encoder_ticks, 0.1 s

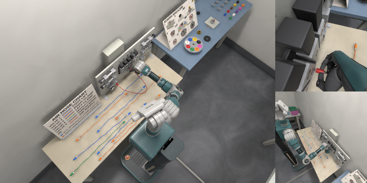R joints 11 41 -5 98 29 -87 117, 535 -368 131, 45 42 -79, -8 -86 -50, 1, tips 16 35 106, 19 56 108, 6 45 63, -10 43 56, -22 42 50. Torso joints 783. Base. Camera -30 269 1702, 23 -31 -92, -73 -68 4
2172,2519,1988,3160,2381,1063,3383,1,16,35,106,19,56,108,6,45,63,-10,43,56,-22,42,50,783,0,0,2048

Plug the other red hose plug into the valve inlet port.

2182,2512,1985,3155,2372,1053,3397,0,20,53,95,23,39,96,6,44,63,-10,43,56,-21,41,51,783,0,0,2048
